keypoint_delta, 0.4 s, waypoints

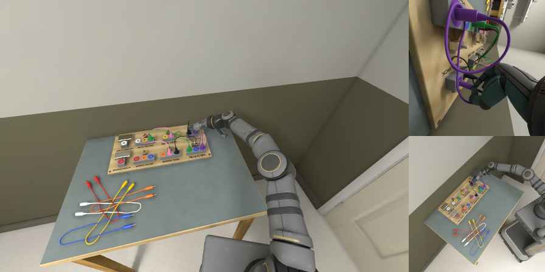R -52 586 645, -37 61 70, -91 -9 -40, 0, tips 13 30 91, 16 44 92, 5 37 59. Base. Camera 654, 0 71 70, 100 0 0

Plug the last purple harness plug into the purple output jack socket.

R500525500500500499500500499t502508496i502492495m500500497 B500500500
